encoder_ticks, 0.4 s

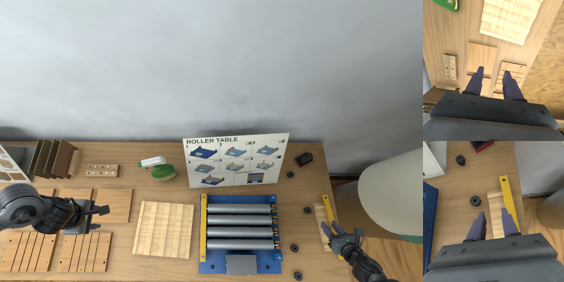R joints 3 64 -98 74 45 -6 -97, 202 -496 69, 64 6 -76, 8 -100 -1, 35. L joints 74 84 -120 126 -51 -27 -147, 229 391 263, 0 1 -100, -100 0 0, 43. Torso joints 754. Base. Head 0 69. Camera 216 0 1011, 36 0 -93, 0 -100 0
2077,2776,930,2890,2565,1977,940,35,2890,3008,681,3486,1463,1742,378,43,754,0,0,2048,2049,2829

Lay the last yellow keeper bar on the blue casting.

2070,2773,940,2800,2555,2041,992,35,2890,3008,681,3486,1463,1742,378,43,754,0,0,2048,2048,2829
